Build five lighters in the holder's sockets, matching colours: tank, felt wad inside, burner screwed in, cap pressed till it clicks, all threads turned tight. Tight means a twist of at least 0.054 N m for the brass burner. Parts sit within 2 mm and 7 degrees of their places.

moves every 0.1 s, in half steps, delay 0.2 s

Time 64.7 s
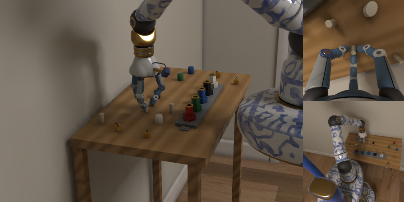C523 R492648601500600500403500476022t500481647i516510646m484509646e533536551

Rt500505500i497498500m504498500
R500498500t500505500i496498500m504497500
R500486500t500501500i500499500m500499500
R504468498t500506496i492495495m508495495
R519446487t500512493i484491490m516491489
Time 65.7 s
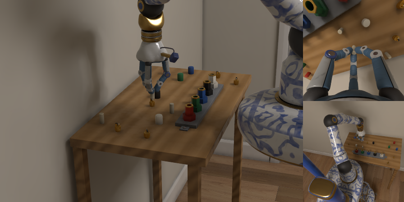C523 R500635596499600500403500476007t500490646i511506645m491506646e545525546

R575500445e567464486
R563500454e558472493
R544500469e542480495
R527500482e522490499
R511502491e510496499
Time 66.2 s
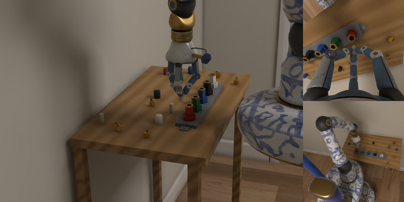C523 R520632582499600500403499476006t500490646i511506645m491506645e564514542

Re502500498
hold
hold
hold
hold
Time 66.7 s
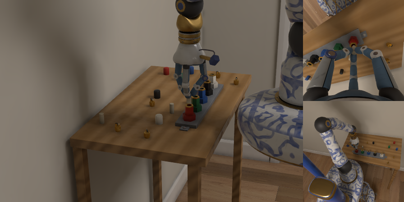C523 R524633579500600500403500476006t500490646i511506645m491506645e568512542

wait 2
R502504502
R502510502502500500500
R502512500
R500510500
R500510502
R500512500
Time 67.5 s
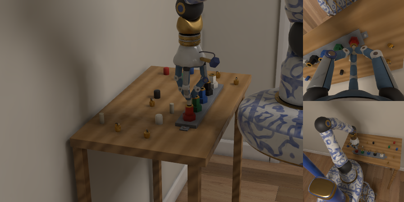C523 R524634579500600501403501476006t500490646i511506645m491506645e566513541

R500512500
R500510500
R502510500
R502510500
hold
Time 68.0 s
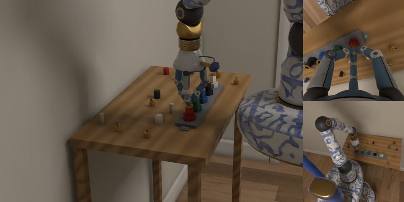C523 R524638579500600501403500476006t500490646i511506645m491506645e563514541

hold
hold
hold
Rt500511495i486492492m514493492
Rt500503499i496498498m504498498
Rt500499500i501500500m499500500
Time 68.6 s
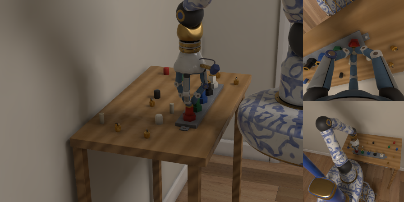C523 R524639579500600501403500476006t500490646i511506645m491506645e562515542

Rt500499500i501501500m499501500
Rt500498499i501501499m499501499
Rt500498499i501501499m498501499
Rt500494500i504502500m496502500
R498498500i505503501m495502501
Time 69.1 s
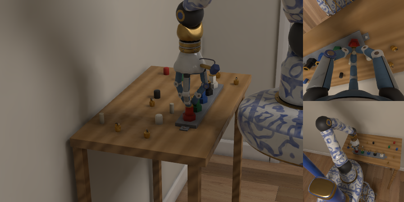C523 R524639579500600501403500476012t500487646i513508646m489507646e562515542

R492492500500504500500i504502501m496502501
R482484501500508500500i501500501
R454484503500510500500t500499500
R424488505500510502500e455528481
R408494506498510500500e443540479
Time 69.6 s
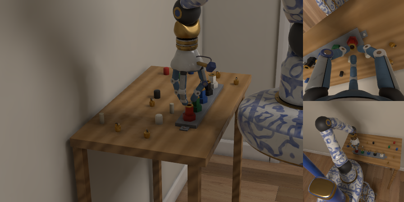C523 R521636580500600501402500480022t500481646i517510646m484509646e563515541

R402498504498510500500e439546488
R400498506500510502500e440546494
R400498506500508502500e442546499
R400502506498508502500e442552505
R400506506498510502500
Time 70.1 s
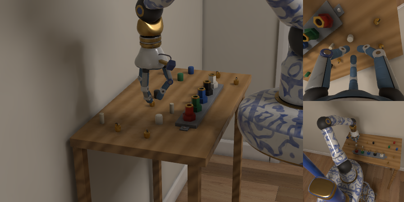C523 R495635581501600501401501490022t500481646i517509647m484509646e547526537

R400508504498510502500
R404514504498510502500
R416522505500510504500
R434528504500508504500
R458526505
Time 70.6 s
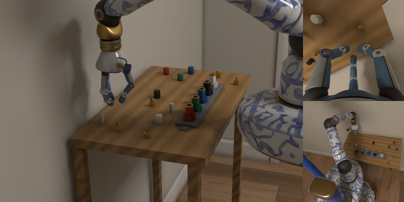C523 R471637582501600500400501498022t500481646i517509647m484509646e531542540

R480524503500502502500
hold
R500502500
Re500502494
hold
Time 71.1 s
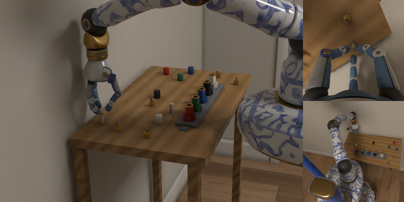C523 R461643583500600500400500502022t500481646i517509647m484509646e525551544

hold
hold
R500504500
R498510500
R498516500
R500518500
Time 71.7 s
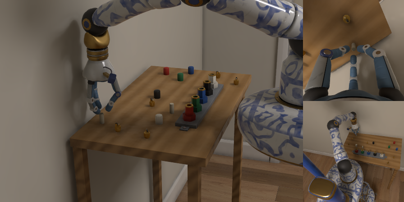C523 R461643583500600500400500502022t500481646i517509647m484509646e525552543

R500514500
R500510500
hold
R500502500
hold
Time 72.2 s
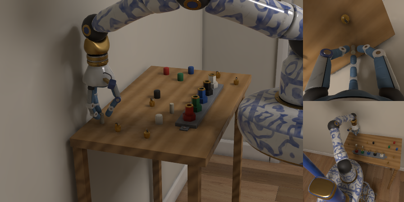C523 R460648583500600500400500502022t500481646i517509647m484509646e524554543

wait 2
Rt500504500i495498500m504498500
hold
Rt500504500i495498500m504498500
Rt500504500i495497500m504498500
Rt500504500i496497500m504498500
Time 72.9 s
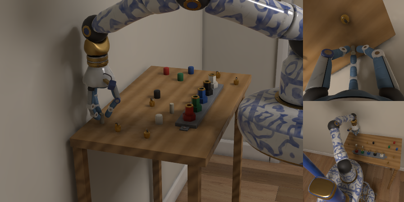C523 R460648583500600500400500502017t500483646i514508647m486508647e524554543

R500496502t500504500m504497500
R502482502t500503498i495497497m505497497
R510466501t500509495i487492491m512493492
R536448506t500515491i480488485m519489486
R565440512i480489486m519489487
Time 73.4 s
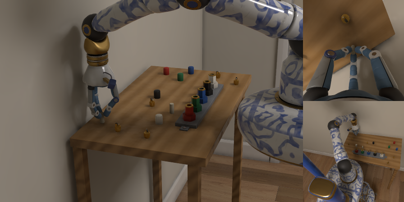C523 R460646583500600500400500502010t500487647i511506648m489507647e524553543

R589450515t500516491e551430483
R601466518e553434483
R607482520e554440491
R609490519t500515492e554444499
R609496519e552448505
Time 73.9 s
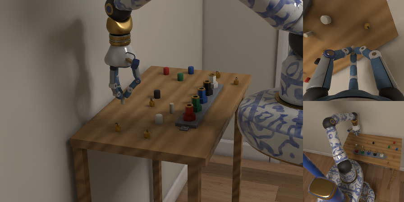C523 R479634586499600500400499502006t500488646i509505646m490506645e536536540

R609498519e553452509
R609500519e553456513
R609500519e553458517
R601500518e551464517
R589500517e545470517
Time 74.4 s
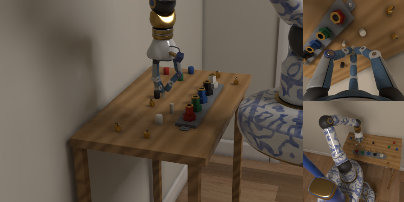C523 R509633591499600500400499502006t500488646i509505646m490506645e551521542

R563500512
R539500508
R516500503
R506500502
hold
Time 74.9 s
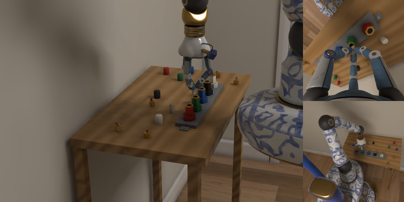C523 R529633595499600499400499502006t500488646i509505646m490506645e563514547

hold
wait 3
R500502500
R500504500498500502500
R500508500
R500510502
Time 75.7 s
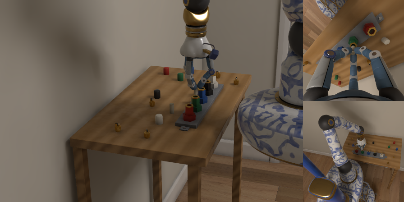C523 R530633595500600500400500502006t500488646i509505646m490506645e562514547

R500512500
R500512500
R500510500i481488487m518488488
R500510500
R500510500
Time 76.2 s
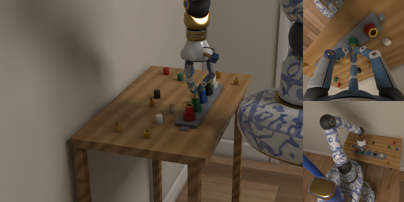C523 R530636595499600499400499502006t500488646i509505646m490506645e560514548

R500510500
R500510500
R502506500
hold
hold
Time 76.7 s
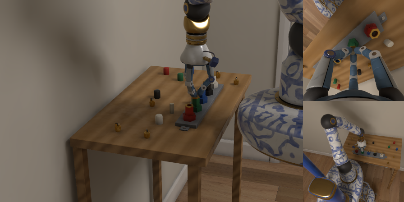C523 R530639595499600499400499502006t500488646i509505646m490506645e558516549

Ri482489488m517489489
Rt500507496i491495495m508494495
R498500500500502500500t500499500i499500500m501500500
Ri501500500m499500500
R500500500500500500500t500499500i501501500m499501500
Rt500499499i502501499m499501499
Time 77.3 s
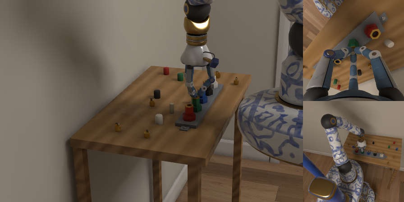C523 R530639595499600499400499502008t500487646i509505646m490506646e558516549

Rt500497499i502501499m498501499
Rt500495500i506503500m495503500
R500496500500498500500t500495501
R494488500500492500500t500498501
R484480503500488500500
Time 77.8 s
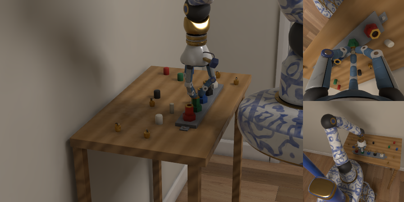C523 R530639595499600499400499502015t500483645i512507646m487508645e558516549

R454484505500486500500
R426494508502484498500e455528487
R426518508502484498500e441540492
R442536507502486500500e446538503
R468536506t500499500e462528508
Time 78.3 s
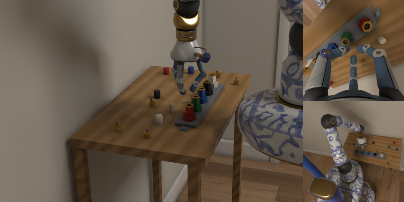C523 R520636596500600499400500491023t500481646i517509646m483510646e554518548

R490528503500498502500e480516507
R500514500
R500504500
R500500500
hold
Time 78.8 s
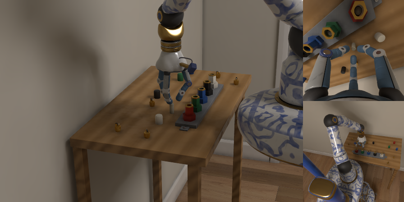C523 R512643597500600500401500485023t500480646i517509646m483510646e545525548

hold
R500504500
R500510500
R500514500
R500516498
R500514498
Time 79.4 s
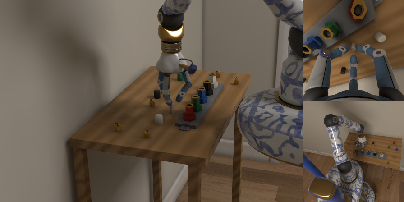C523 R512645597500600500401500485023t500480646i517509646m483510646e545525549

R500510500
R500506500
hold
hold
hold
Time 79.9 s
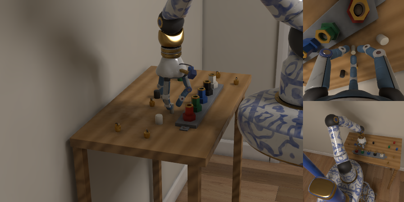C523 R512648597500600500401500485023t500480646i517509646m483510646e543527550

Rt500504500i496498500m503498500
hold
Rt500504500i496498500m503498500
Rt500504500i496498500m504498500
Rt500504500i496498500
R500498500t500504500i496498500m504498500
R502484502t500505500m504498500
